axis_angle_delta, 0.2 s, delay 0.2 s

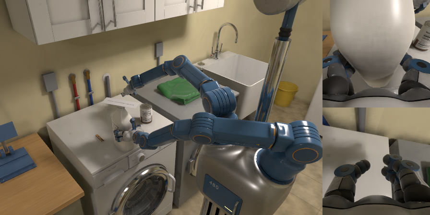R -8 -898 107, -17 -72 -67, -98 4 21, 23, tips 0 -24 116, 15 22 117, -15 22 117. L 258 -550 116, -9 -95 -31, -100 10 0, 81, tips 0 51 116, 15 -52 117, -15 -51 117. Camera 847 340 932, -58 -62 -54, -74 68 2

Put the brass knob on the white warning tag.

right position: 4.4 3.1 -0.9; rotation: 0.00 0.02 1.00 3.6; gripper: 5.0; thumb: 0.0 -1.4 0.0; index: 0.0 1.4 0.0; middle: 0.0 1.4 0.0
left position: 0.0 0.0 0.0; gripper: 6.6; thumb: 0.0 -0.7 0.0; index: -0.1 0.7 0.0; middle: 0.0 0.5 0.0
